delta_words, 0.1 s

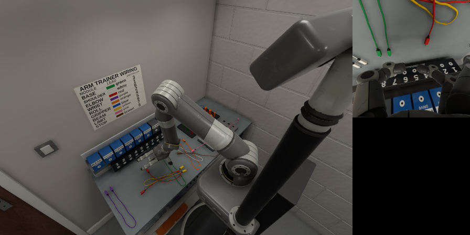R -160 977 672, -44 86 25, -76 -21 -62, 26, tips 0 -26 158, 30 124 157, 0 24 160, -30 125 157. Base. Camera 1084, -1 67 74, 100 2 0

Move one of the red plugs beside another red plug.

R left 33 down 20 near 33 tipaway 4 cw 1 tipright 2t500500500m500500500r500500499 B500500500
